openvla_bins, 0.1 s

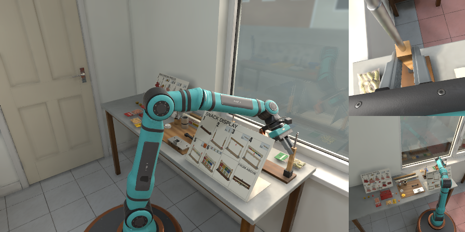R 555 166 1092, 44 87 -21, -80 27 -54, 17. Base. Camera 779, -2 -91 -42

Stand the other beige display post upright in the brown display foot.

128 128 128 128 128 128 132 128 128 128
